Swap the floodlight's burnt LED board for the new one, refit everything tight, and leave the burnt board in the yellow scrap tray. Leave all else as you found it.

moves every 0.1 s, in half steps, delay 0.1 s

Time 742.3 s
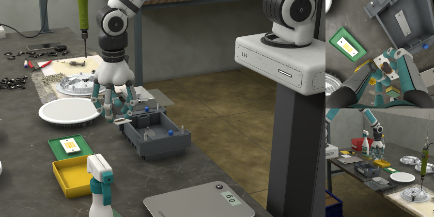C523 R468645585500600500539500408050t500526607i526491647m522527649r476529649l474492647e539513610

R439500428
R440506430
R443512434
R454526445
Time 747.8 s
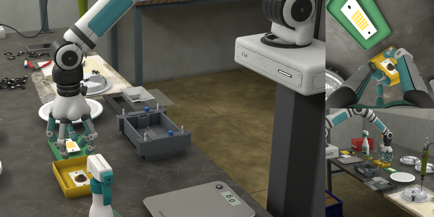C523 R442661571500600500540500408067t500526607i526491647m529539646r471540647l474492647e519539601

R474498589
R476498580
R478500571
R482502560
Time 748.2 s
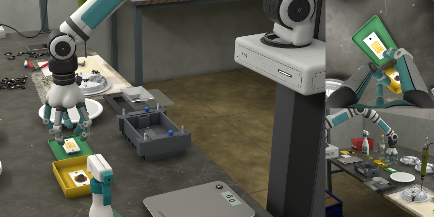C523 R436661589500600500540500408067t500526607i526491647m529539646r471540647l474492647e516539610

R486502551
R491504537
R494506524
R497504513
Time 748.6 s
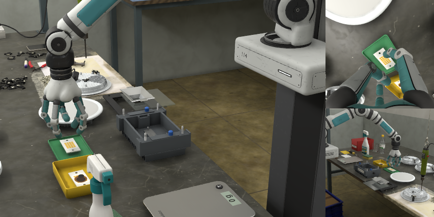C523 R433662600500600500540500408067t500526607i526491647m529539646r471540647l474492647e514540616

hold
hold
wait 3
R502498500
hold
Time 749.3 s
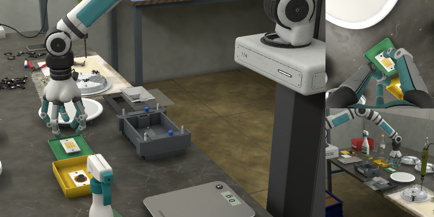C523 R432663602500600500540500408067t500526607i526491647m529539646r471540647l474492647e514541616

hold
hold
hold
hold
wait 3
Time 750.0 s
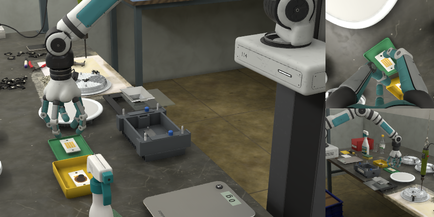C523 R432663602500600500540500408067t500526607i526491647m529539646r471540647l474492647e514541616

R504512499
R504526499
R504530499
R502526500
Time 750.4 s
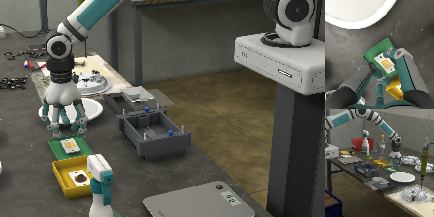C523 R432666602500600500540500408067t500526607i526491647m529539646r471540647l474492647e513542616

R502520500
R502514501
R502506501
hold
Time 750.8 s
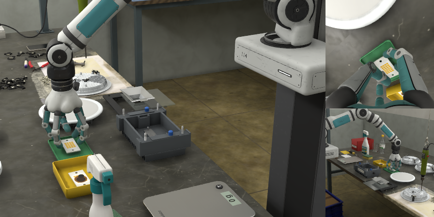C523 R432671602500600500540500408067t500526607i526491647m529539646r471540647l474492647e512545616

hold
Rm494493501r506492500
Rm495495502r505493501
Rm495494501r505493501
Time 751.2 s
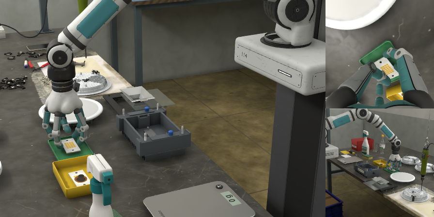C523 R432671602500600500540500408062t500526607i526491647m527537647r474536647l474492647e512545616

Rm495493500r505493500
Rm494493500r506493500
Ri499501499m493494500r508494499
Rm491495499
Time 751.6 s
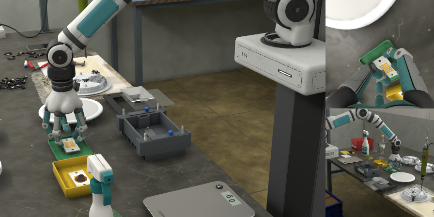C523 R432671601500600500540500408054t500526607i526491647m525531648r475530648l474492647e512545616

Rm490496499r507497499
Rm491497499r506498500
R500502502
hold
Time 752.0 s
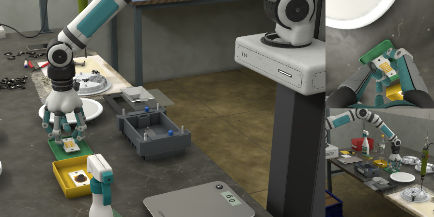C523 R432671601500600499540499408051t500526607i525492646m524529649r477528649l474492647e512545616

hold
R500490502
R500476502
R500458502
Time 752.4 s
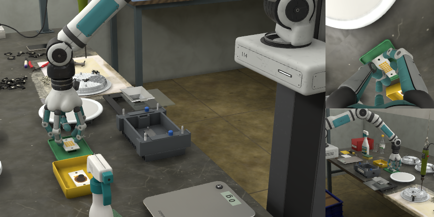C523 R432669602500600500540500408050t500526607i525492646m523528649r476529649l474492647e512545616

R504442501
R511428502
R519422504
R536430506504500501500
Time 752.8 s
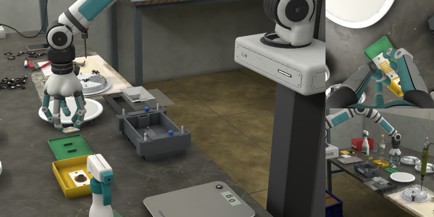C523 R434656602500600500540500408050t500526607i525492646m522528649r476529650l474492647e516537616

R555446505507500502500
R574464507509500502500
R587480512509502502500
R595492512509502502500
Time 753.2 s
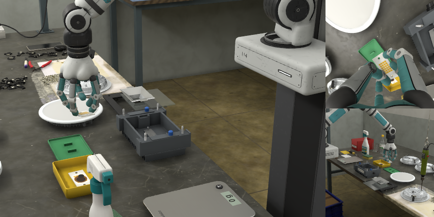C523 R447646603498600505540506408050t500526607i525492646m522528649r476529650l474492647e526523617

R600496513509500502500
R600498513509500504500
R600498513507500504500
R597500511507500502500
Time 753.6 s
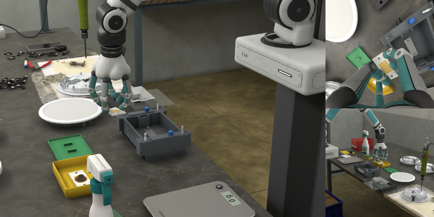C523 R468646606494599511539513409050t500526607i525492646m522528649r476529650l474492647e539511617

R592502513509500502500
R579504510509500502500
R564506509509500502500
R545510506506500501500
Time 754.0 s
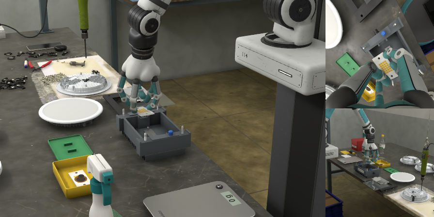C523 R487646608492598517538519410050t500526607i525492646m522528649r476529650l474492647e550504617

R528516504504502501500
R513528503
R505538503502500500500
R500536502
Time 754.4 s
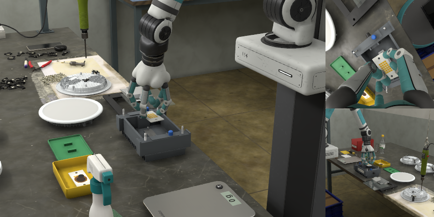C523 R492652609491597521538522410050t500526607i525492646m522528649r476529650l474492647e550504615

R500526502
R502514501
hold
hold
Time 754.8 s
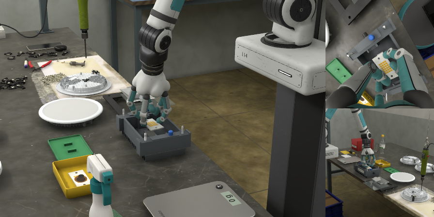C523 R492657609492597521538523410050t500526607i525492646m522528649r476529650l474492647e545507613

hold
R500498502
hold
R499498504
hold
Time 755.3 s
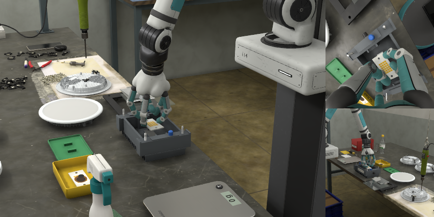C523 R492657609491597521538523410050t500526607i525492646m522528649r476529650l474492647e545507613

hold
hold
hold
hold
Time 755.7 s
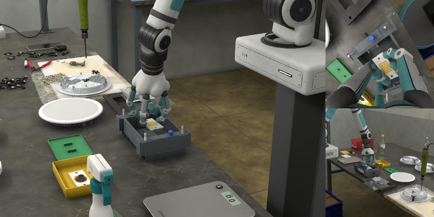C523 R492657609491597521538523410050t500526607i525492646m522528649r476529650l474492647e545507613

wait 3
R500500502
R502504501
R502506500498502500500
R504508499
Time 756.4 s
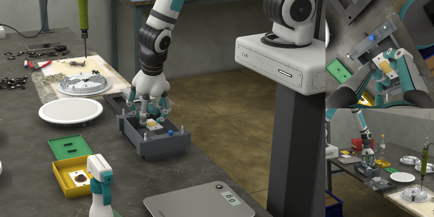C523 R492657609491597521538523410050t500526607i525492646m522528649r476529650l474492647e545508613

R504508501500502500500
R504508501
R502508500500502500500
R500508502
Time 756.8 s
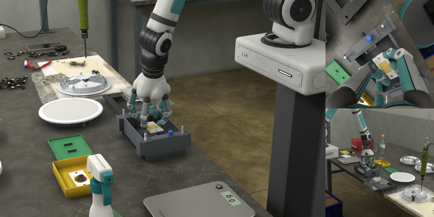C523 R492659609492597521537522410050t500526607i525492646m522528649r476529650l474492647e544509613

R500510502
R500510502
R502510501
R502510501
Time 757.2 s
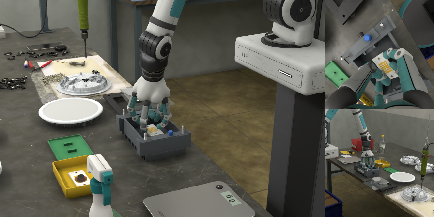C523 R492662609492597521536522409050t500526607i525492646m522528649r476529650l474492647e542510612

R500510502
R500508502
R500506502
hold
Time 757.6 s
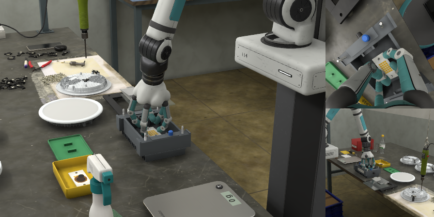C523 R492664609492597521536522409050t500526607i525492646m522528649r476529650l474492647e540512611

hold
R500500502m506508500r494508500
hold
Rr494508500
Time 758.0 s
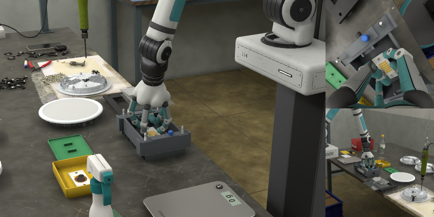C523 R492664609492597521536522409051t500526607i525492646m522528649r476529649l474492647e540512611

Rm506508500r494509500
Rm503506499r498505499
Rm501504498r501503498
Rr502500498
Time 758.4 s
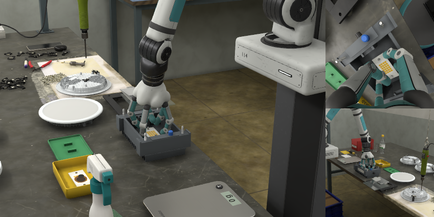C523 R492665609492597521536522409067t500526607i525492646m530538649r468539649l474492647e540512611

Rr502500498
hold
hold
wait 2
R502484501496500499500
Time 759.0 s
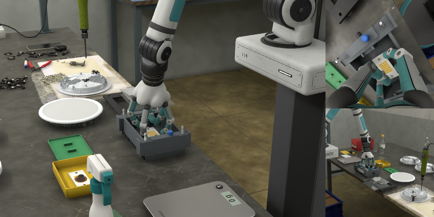C523 R492665609492597521536522409067t500526607i525492646m529540647r471539647l474492647e540512611

R500468502491500496500
R501456504482500492500
R501452506475500490500
R499454504475500492500
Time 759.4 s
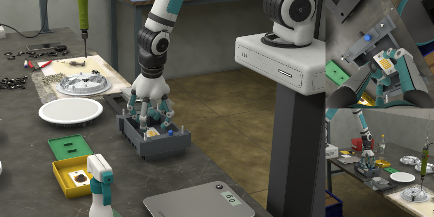C523 R492659609495599514537515408067t500526607i525492646m529540647r471540647l474492647e544508615

R499460502482500494500
R500476500491500496500
R502490500
R502498501
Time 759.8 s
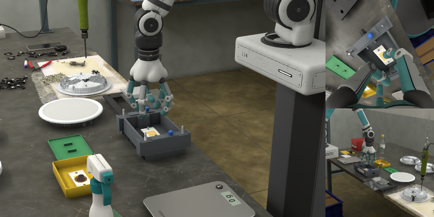C523 R492651609500600500537500407067t500526607i525492646m529540647r471540647l474492647e549504621

hold
hold
hold
hold
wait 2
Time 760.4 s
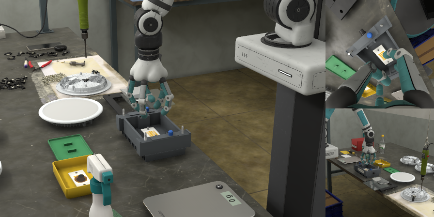C523 R492651609500600500537500407067t500526607i525492646m529540647r471540647l474492647e549504621

hold
hold
hold
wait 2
R500490516498528500500t500485513i545485505m498498500r501498500l456486505
